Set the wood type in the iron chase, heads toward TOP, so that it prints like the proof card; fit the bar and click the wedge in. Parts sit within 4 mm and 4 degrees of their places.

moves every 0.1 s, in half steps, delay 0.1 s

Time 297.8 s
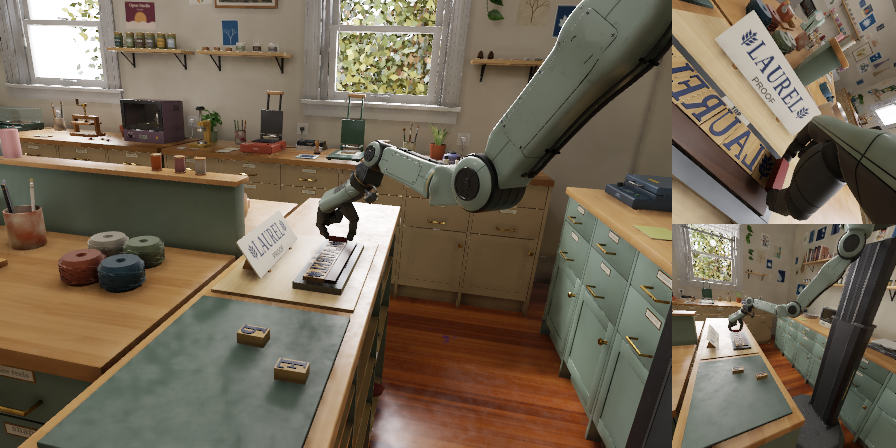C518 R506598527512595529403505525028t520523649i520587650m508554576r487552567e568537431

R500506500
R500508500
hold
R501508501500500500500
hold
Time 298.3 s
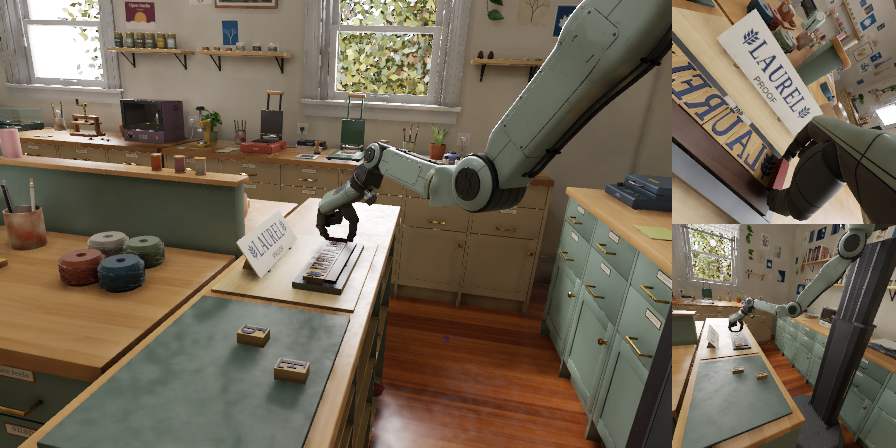C518 R506598527513595529403505525028t519524649i520587650m508554576r487552567e567536431

hold
Rt501508499i501492499
R503510500t501500500i500499500
Rt500499500i500501500
Rt500499500
Rt500498500
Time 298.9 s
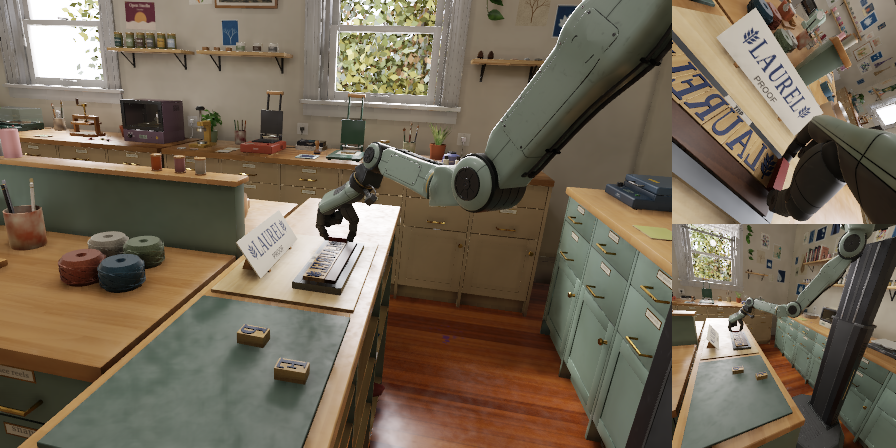C518 R506598527513595529403506525030t518523648i520590650m508554576r487552567e567536431

R501508501i501500500
R501506501t501494501i500504500m500500501r500500501
R501500501t502493501i500506500m500499506r500498505
R501486501499500504500t502493501i500504500m500498509r500499506
R501474501499502510500t502495500i500501500m500498509r500499506
R504474501497504519500t500500499m500500507r500499506
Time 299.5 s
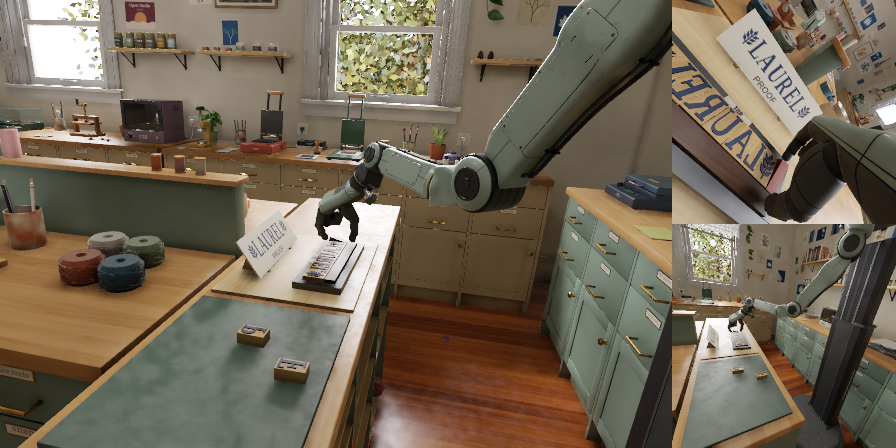C518 R506596528511595529403504525039t520516649i520595650m508552583r487551573e568537431

R508484500493504529500t499502500r500498505
R509488502492506533500m500501502r500498504
R510492504492506533500m500500501r500499502
R510494504490506532500t500501500
R509494502492506530500m500500501
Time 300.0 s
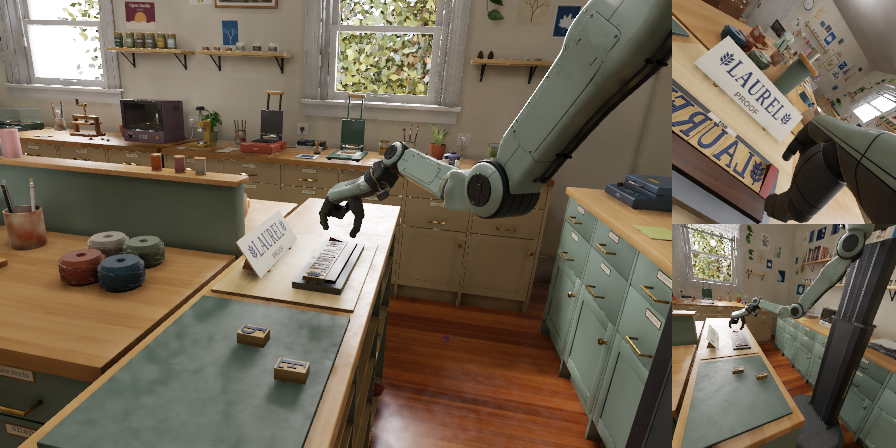C518 R507592528487596523407480531037t519517649i520594650m508552589r487548579e575539429

R507494501494506524500
R506498500495504517500
R503500500496502510500
R500500500
hold
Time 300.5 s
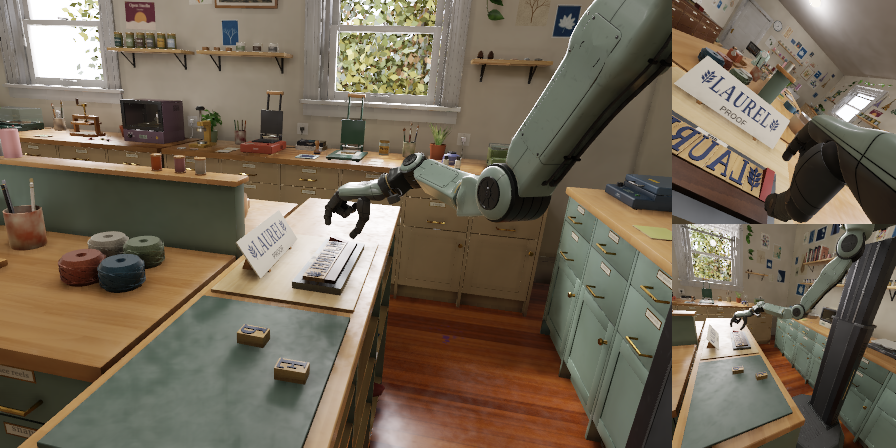C518 R507591528471594519413466535037t519518649i520594650m508553590r487548579e578540429

hold
R501500501t506502500i500505500m500500501
Rt536521498i501523498m499499518r500499508
Rt560547483i506548488m497535554r498510539
Rt556570462i508559475m497598550r494559563
R499500499t520577448i511546473m499619512r492611535
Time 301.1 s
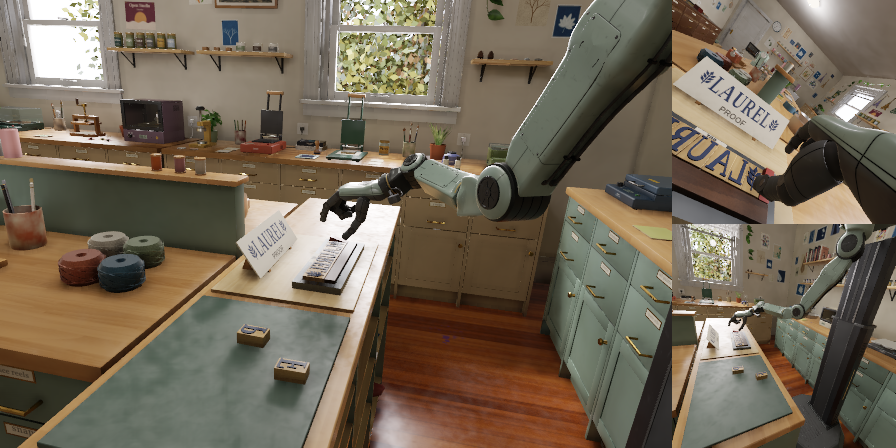C518 R508591528471594519413466535032t572550640i523633643m506570635r486551609e578540429

Rt487561456i509524482m501584480r494605495
Rt481534475i506511490r497558476
Rt491511492i501500500m500506495r499516488
Rt498492507i493474521m499474516r500493506
Rt494474516i488435534m499418518r503448522
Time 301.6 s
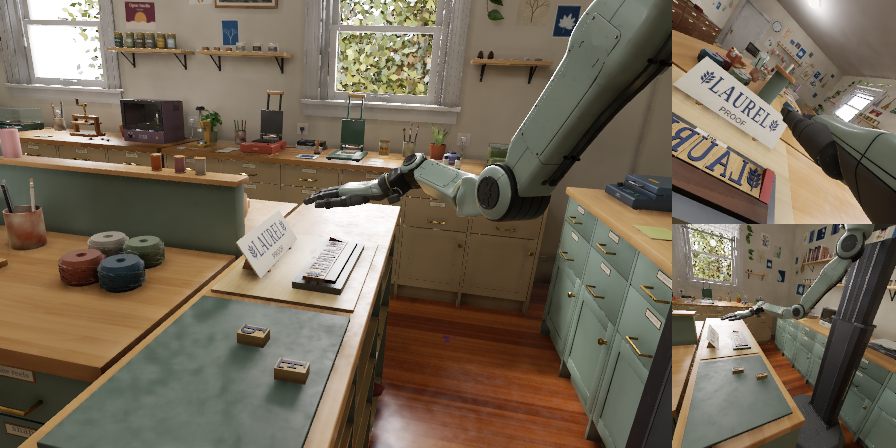C518 R508591528471594519413466535029t573623589i533667622m506675630r478667623e578540429

Rt481459515i492405524m502387477r507398499
Rt466450503i497419506m503415445r508401453
Rt465456492i501453495m504465449r505444442
Rt479473493i501484496r502486465
Rt490489497i500498499m500499493
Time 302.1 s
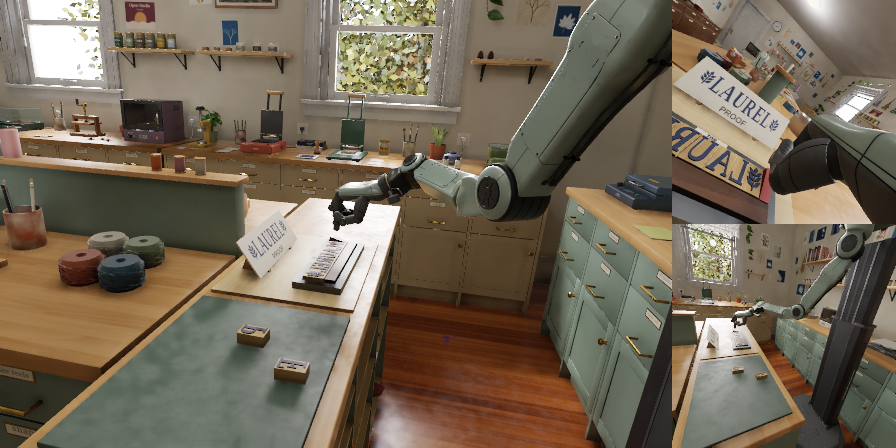C518 R508591528471594519413466535000t538559603i523559649m508553594r487549589e578540429

Rt496498497i500498499r500500493
R503510500499502499500t498498498
R507526498499504499500t497499497i500497499
R508534497
R507530498501502499500
